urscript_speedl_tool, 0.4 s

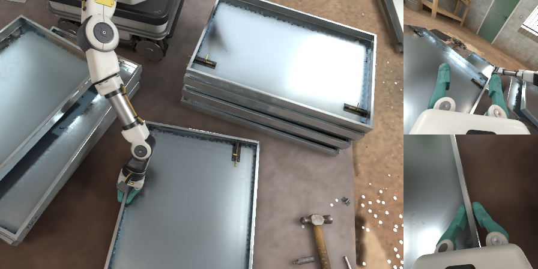R -148 912 201, -31 72 -62, -95 -26 17, 4. L 169 596 814, 21 7 -97, -96 -20 -22, 72. Camera 941, 9 90 43, 99 -10 0

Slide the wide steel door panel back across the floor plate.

speedl(in_tool([0.006, -0.005, 0.004, 0.02, -0.01, -0.01]), a=5) # right
rq_move(255) # right
speedl(in_tool([0.000, 0.000, 0.000, 0.00, 0.00, 0.00]), a=5) # left
rq_move(0) # left
